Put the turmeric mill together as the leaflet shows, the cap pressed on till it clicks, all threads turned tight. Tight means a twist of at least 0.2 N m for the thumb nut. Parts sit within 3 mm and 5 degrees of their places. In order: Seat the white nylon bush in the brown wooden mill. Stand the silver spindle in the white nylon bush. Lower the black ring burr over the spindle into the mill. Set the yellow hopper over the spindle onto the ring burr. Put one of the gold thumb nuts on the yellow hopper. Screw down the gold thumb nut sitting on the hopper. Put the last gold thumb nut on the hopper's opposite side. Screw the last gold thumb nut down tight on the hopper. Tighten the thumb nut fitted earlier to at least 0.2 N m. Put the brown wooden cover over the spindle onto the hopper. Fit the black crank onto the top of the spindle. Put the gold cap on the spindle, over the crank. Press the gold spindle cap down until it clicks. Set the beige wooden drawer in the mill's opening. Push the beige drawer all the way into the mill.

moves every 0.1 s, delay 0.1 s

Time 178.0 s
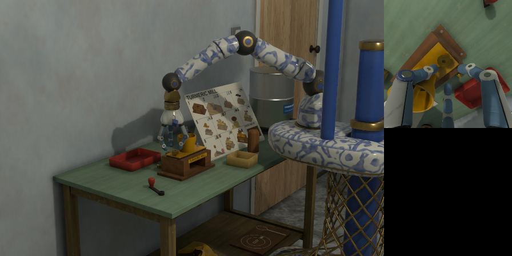C515 R479658770500600500406500535045t500469646i526515646m473515647e549561792

hold
R500501500
hold
hold
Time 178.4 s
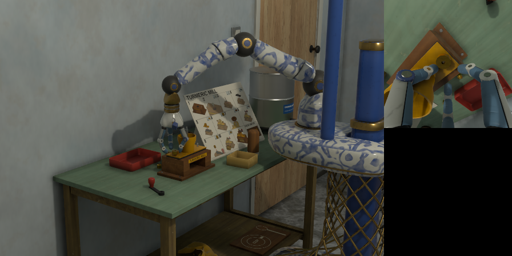C515 R479661770500600500406500535046t500469646i526515646m473515647e548562792

hold
R500490500
R500480500
R499469501500502501500
R497463505500505503500t500502500i498499500m503498500
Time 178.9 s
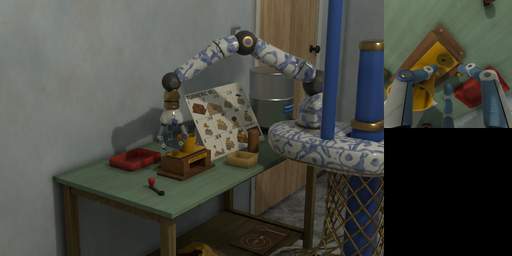C515 R479656770500600500406500535046t500469646i526515646m473515647e549560792

R489464515499511508500t500504499i495497499m506496498
R482472527497518513500t500516494i480488491m521488490
R481486538496522516500t500502499i498498499m503498499
R484500544495525515500t500497502i505503502m495503503
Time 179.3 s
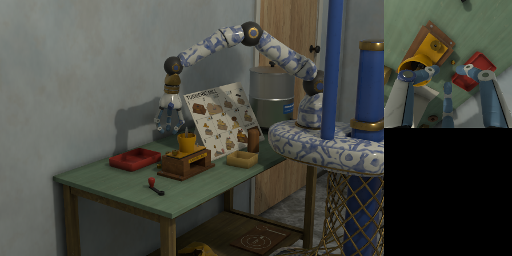C515 R474642777488599500414490550029t500476645i519511644m481510644e555551795

R491513547495528511500m490506505
R498523548495530506500
R503528547495532501500
R506530545495531498500
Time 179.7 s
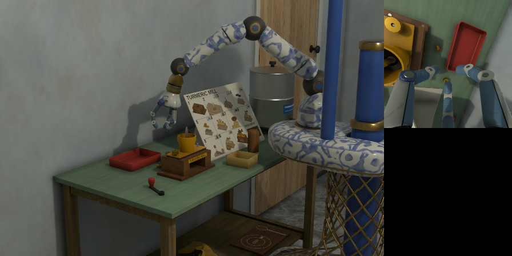C515 R469646797472596501445483582038t500473647i524514646m477513647e558548801

R506533543497529495500
R506533541499526493500
R505533535500522494500
R504530526501516496500
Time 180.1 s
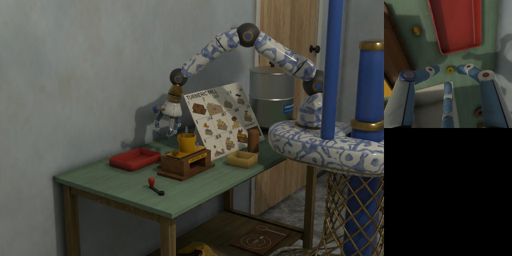C515 R472661816481598507485490598039t500473647i524514646m477513647e552556804

R502524515501508498500
R500515505500503500500
R500507501
hold
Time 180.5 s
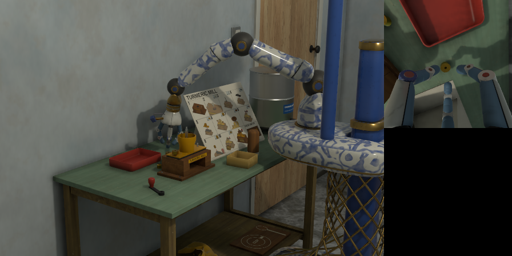C515 R473671824486599510500490600039t500473647i524514646m477513647e547563806

hold
hold
R500500500
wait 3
R501505500
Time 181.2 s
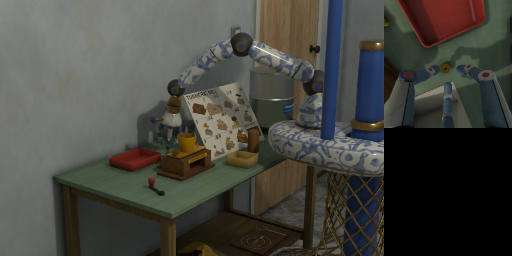C515 R473672824486598510500490600039t500473647i524514646m477513647e547564806

R502511500
R502518500
R502521500
R501517500
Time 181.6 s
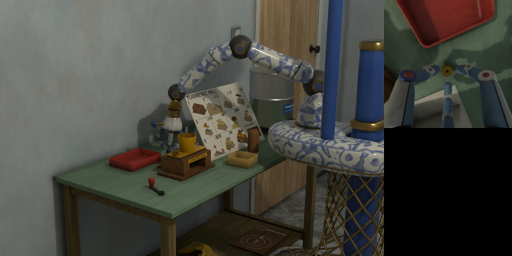C515 R473678824486599510500490600039t500473647i524514646m477513647e546566806

R500510500
hold
R500501500
Rt500503500i498499500m503499500
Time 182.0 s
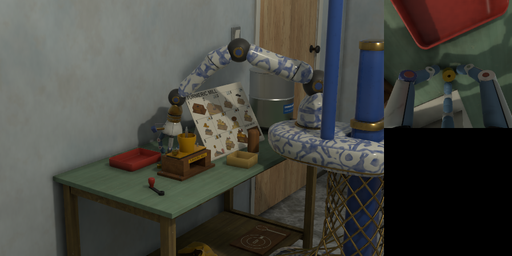C515 R473682823486599510500490600039t500473647i524514646m477513647e545569806

Rt500505500i497498500m504498500
Rt500505500i496498500m504497500
Rt500505500i496498500m504497500
Rt500505500i496498500m504497500
Rt500505500i496498500m505498500
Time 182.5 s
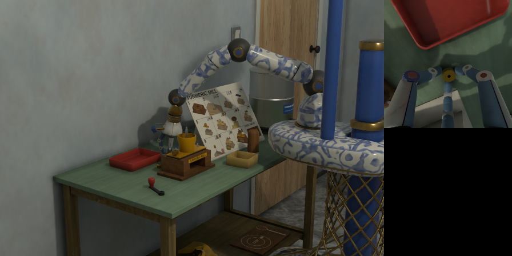C515 R473682823486599510500490600029t500479647i520512646m481511647e545569806

Rt500505500i496498500m505498500
Rt500501500i500499500m501500500
Rt500505497i493496496m507496496
Rt500509495i487492493m513492492
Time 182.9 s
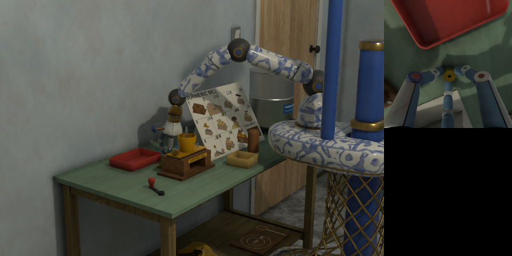C515 R473682823486599510500490600023t500482647i519511647m484510647e545569806

Rt500513493i483490491m516490490
Rm515491491
hold
Rt500512495
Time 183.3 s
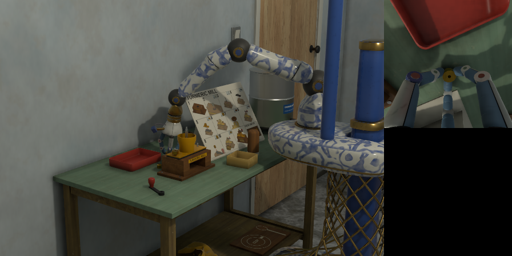C515 R473682823486599510500490600020t500483646i518510646m485508646e545569806

hold
R500498500
R500492500
R501485497500499501500
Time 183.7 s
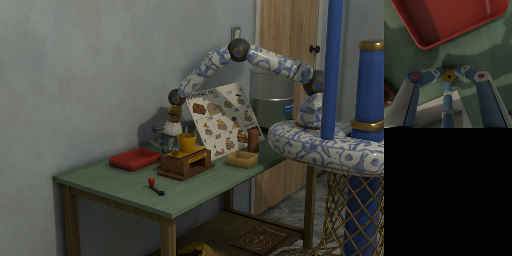C515 R473682823486599510500490600020t500483646i518510646m485508646e545569806

R502477486500497503500
R503470474499495505500
R508465468498492507500
R514461469498491508500
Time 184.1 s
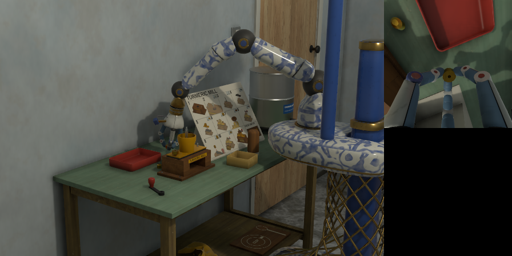C515 R474671816479598508495491599020t500483646i518510646m485508646e549560803

R522458474499490505500
R528458480501489502500
R534462486502489498500e535465502
R539467488502490495500e535470503
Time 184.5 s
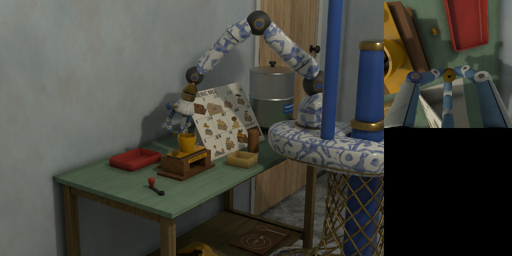C515 R484653805471596504480490597020t500483646i518510646m485508646e563542800

R539478483502491493500e528478496
R536491476502492492500e519486491
R527505474502494492500e506495489
R518516478501495494500e496503489
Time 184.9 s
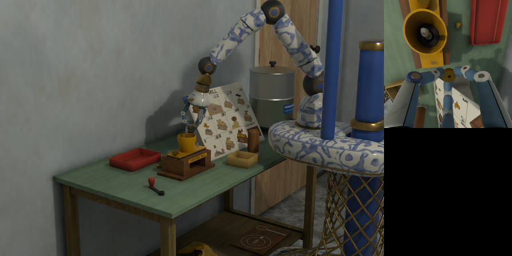C515 R501645796479598504466489593020t500483646i518510646m485508646e575532798

R509518486t500512494m514492493e492506493
R503514495500499498500
R500507500
R500503500
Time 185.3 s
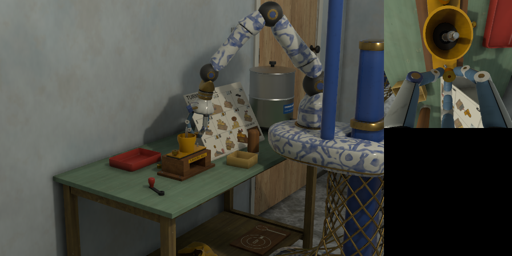C515 R504652791484599504462490592020t500483646i518510646m485508646e573533795

hold
hold
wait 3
R500506500499500499500
R501512501498500497500
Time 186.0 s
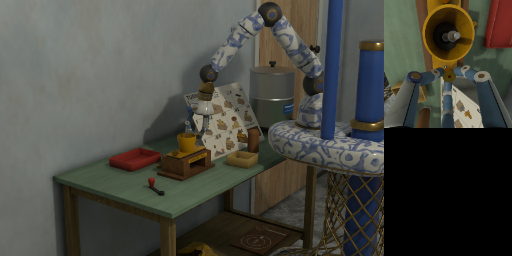C515 R504652791484599504462490592020t500483646i518511646m485508646e572534795

R500511501
R500507501
R500505500
R501506500
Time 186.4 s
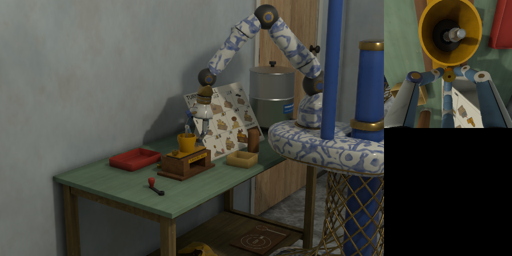C515 R504657791487599502462493592020t500483646i518511646m485508646e569536796

R500507500
R500507500
R500505500
Rm515493492
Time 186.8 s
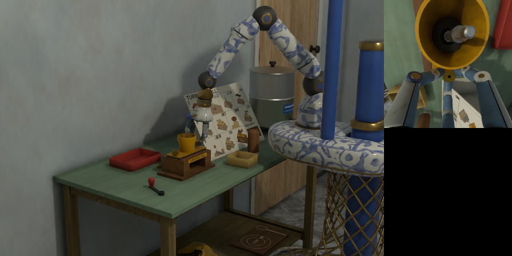C515 R505660791487599502462493592020t500483646i518511646m485508646e567538796

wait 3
Rt500509496i488492494m511494494
Rt500503498i496497498m504498498
Rt500499500i501500500m499500500
Rt500499500i501501500m499501500
Rt500499500i501501500m499501500
Rt500498500i502501500m498501500
Rt500493500i505503500m494503500
Rt500488500i509505500m490506500
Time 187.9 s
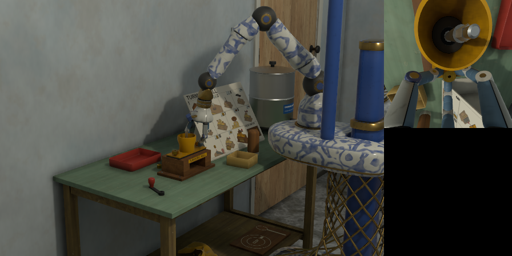C515 R505660791486599502462493592026t500481646i520512646m483510646e567538796

Ri506504500
Rt500495500i503501500
R501500501500499499500
R503500504500494496500
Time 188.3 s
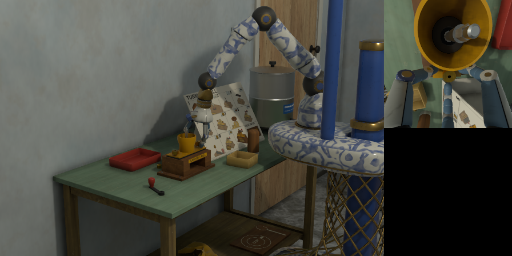C515 R505660791486599502462493592046t500469646i527516646m474515646e567538796

R504500507500488493500
R505501509500485492500
R504501510499486492500
R496500516499492495500
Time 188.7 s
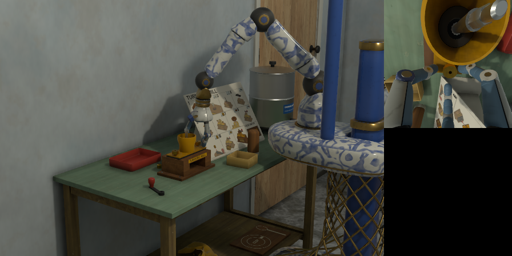C515 R506661794495600501448497585046t500469646i527515646m473516646e566539800

R488500520500497498500
R489500507
R494500490
R493500483
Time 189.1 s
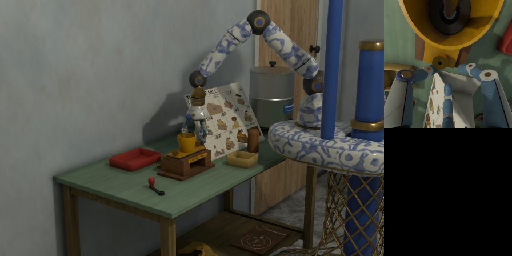C515 R503661800500600500441500581046t500469646i527515646m473516646e563542804

R485500485t500499500
R480500493t500502500
R482500500t500505499
R496499494t500507499
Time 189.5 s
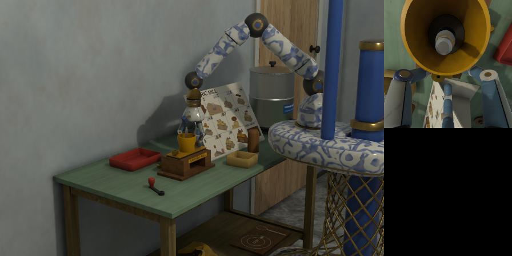C515 R499661794500600500441500581050t500464647i527515646m473516646e560545802

R512500487
R526499500t500505499
R530499519t500500499
R513500526t500498500
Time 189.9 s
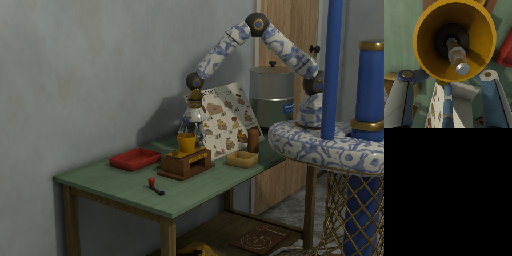C515 R502661792499600500441499581045t500471646i527515646m473516646e562543800

R492500520
R488500503
R494500488
R493500483
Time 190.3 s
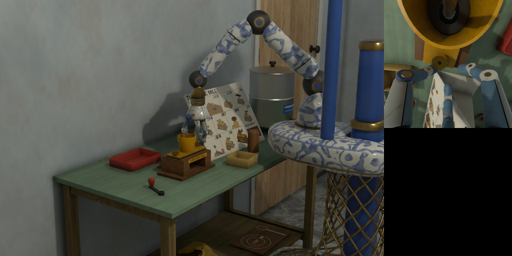C515 R503661800500600500441500581046t500469646i527515646m473516646e563542804

R485499486
R480500494
R482500499t500506499
R495500493
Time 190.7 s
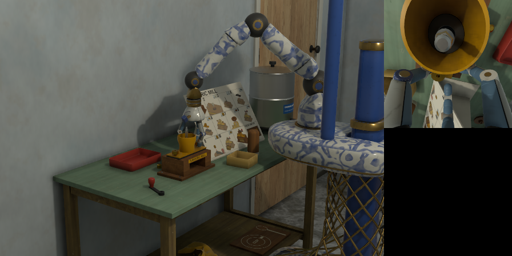C515 R499661794500600500441500581050t500463648i527515646m473516646e560545801

R512500487t500508498
R526499500
R530499519t500500501
R513500526t500498501
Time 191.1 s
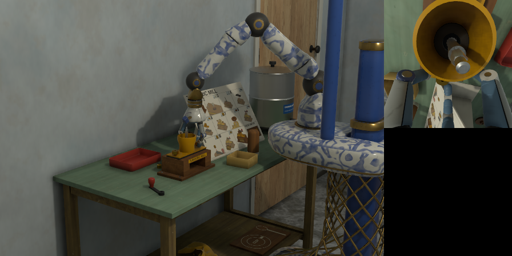C515 R503661792499600500441499581045t500471646i527515646m473516646e562543800

R492500520
R488500503
R494500488
R493499483
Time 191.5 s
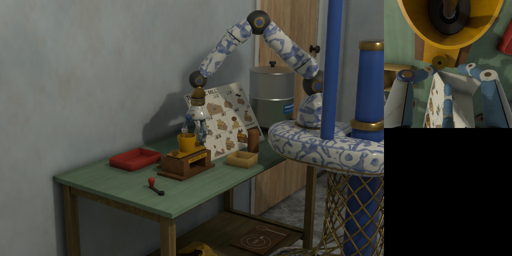C515 R503661800500600500441500581046t500470647i527515646m473516646e563542804

R485499485
R480500494
R482500500
R495500493t500507498
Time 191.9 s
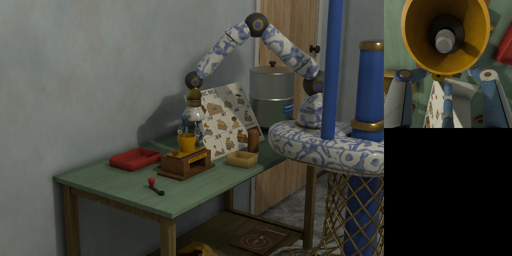C515 R499661794500600500441500581050t500464648i527515646m473516646e560545801

R512500487t500508498
R526499500
R530499519t500500501e516484513
R513500526
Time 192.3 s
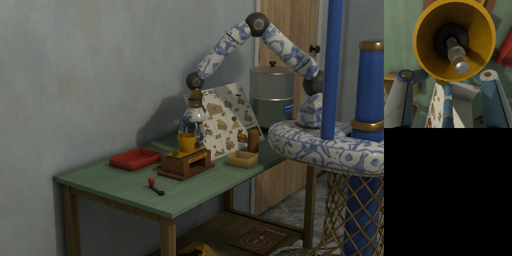C515 R502661792499600500441499581045t500471646i527515646m473516646e562543800

R492500520t500498500
R488500503
R494500488
R493500483
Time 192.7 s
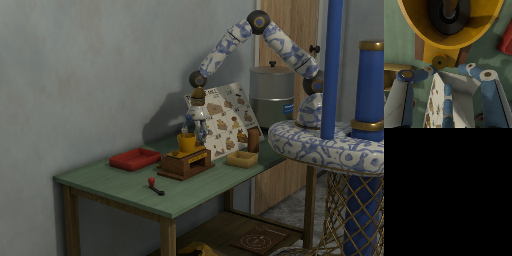C515 R503661800500600500441500581046t500470646i527515646m473516646e563542805

R485499486
R480500494t500502500
R482500500t500505499
R495499493t500507499
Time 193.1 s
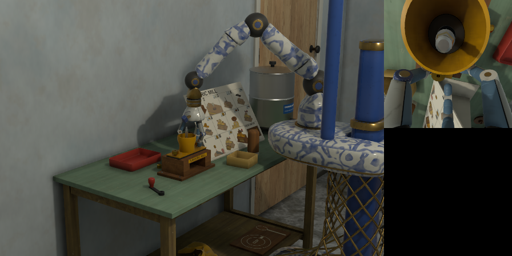C515 R499661794500600500441500581050t500464647i527515646m473516646e560545802

R512500487t500508498
R526500500t500504499
R532499518t500499500
R522499518
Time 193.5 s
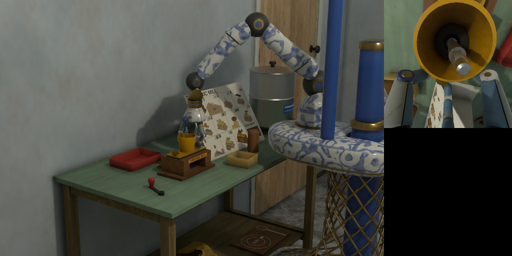C515 R502661792499600500441499581045t500471646i527515646m473516646e562543801

hold
hold
hold
R492500509
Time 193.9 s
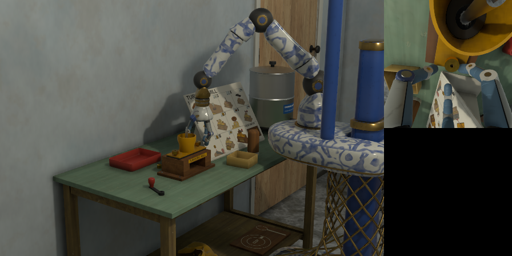C515 R508661797499600500441499581046t500469646i527515646m473516646e565540803

R484500515
R487500504
R494500488
R493500483
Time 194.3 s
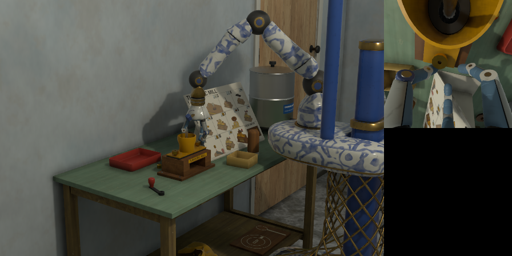C515 R503661800500600500441500581046t500469646i527515646m473516646e563542804

R485499486
R480500494
R482500500t500505499
R496499494t500507499
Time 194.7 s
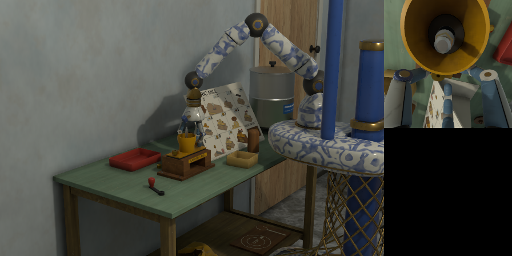C515 R499661794500600500441500581050t500464647i527515646m473516646e560545802

R512500487t500508499
R526499500
R530499519t500499500
R513500526t500498500
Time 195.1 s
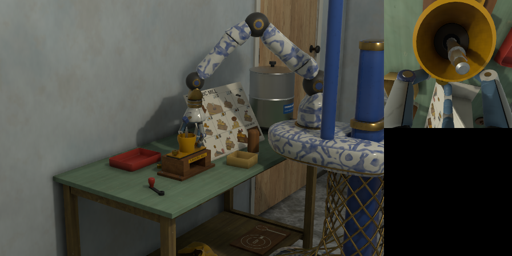C515 R502661792499600500441499581045t500471646i527515646m473516646e562543800

R492500520
R488500503
R494500488
R493500483
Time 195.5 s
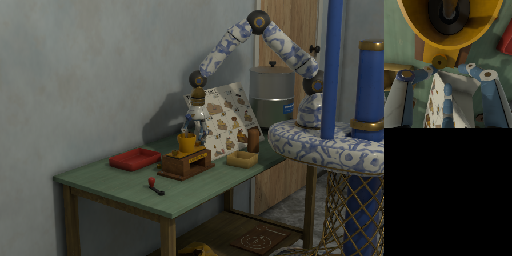C515 R503661800500600500441500581046t500470646i527515646m473516646e563542804

R485500485
R480500494
R482500500t500505499
R495499493t500507499
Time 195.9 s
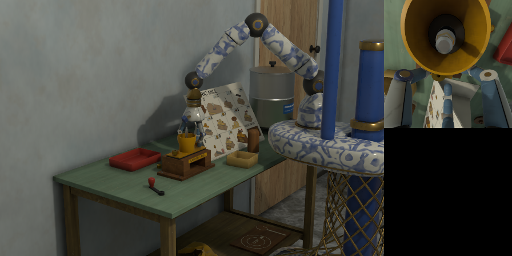C515 R499661794500600500441500581050t500464648i527515646m473516646e560545801

R512500487t500508498
R526499500t500504499
R530499519t500499500
R513500526
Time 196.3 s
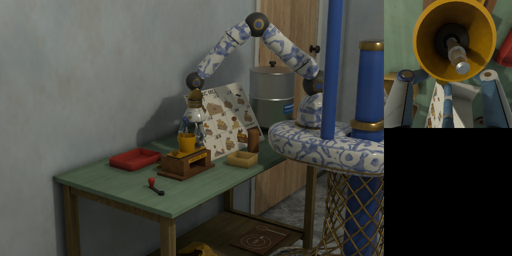C515 R502661792499600500441499581045t500471646i527515646m473516646e562543800

R492500521
R488500503
R494500487
R493499483
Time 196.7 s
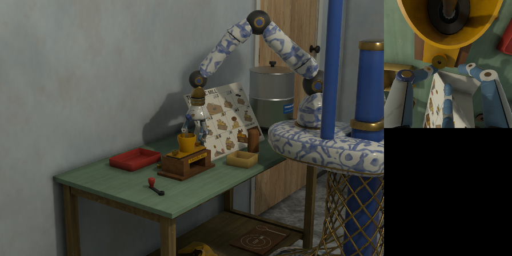C515 R503661800500600500441500581046t500470646i527515646m473516646e563542804

R485499486e493507497
R480500494
R482500500t500505499
R495500494t500507499
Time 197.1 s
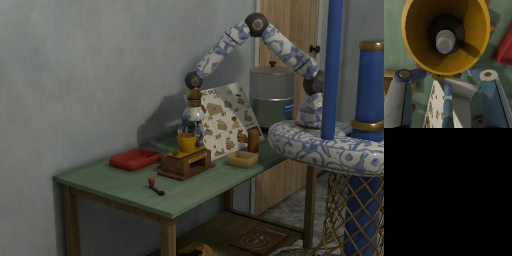C515 R499661794500600500441500581050t500464647i527515646m473516646e560545802

R512500487t500508498
R527499500t500505499
R530499519t500499500
R512500526
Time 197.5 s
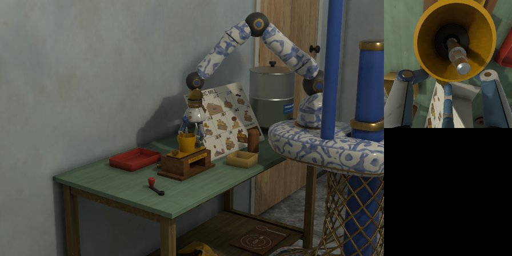C515 R503661792499600500441499581045t500471646i527515646m473516646e562543801

R492500521
R488500503
R494500488
R493500483
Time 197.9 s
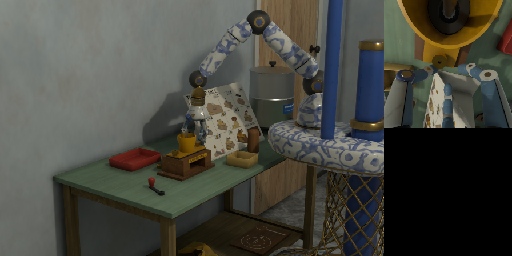C515 R503661800500600500441500581046t500470646i527515646m473516646e563542805

R485500486
R480500494
R482500500t500505499
R495499493t500507499
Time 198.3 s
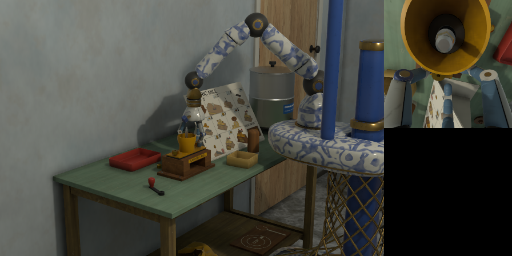C515 R499661794500600500441500581050t500464647i527515646m473516646e560545802

R512500487t500508498
R526499500t500505499
R530499520t500500501
R512500526t500498500
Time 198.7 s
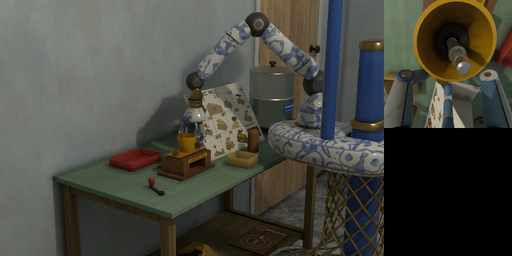C515 R503661792499600500441499581045t500471646i527515646m473516646e562543801

R492500519t500498500
R488500502
R494500488
R493500484
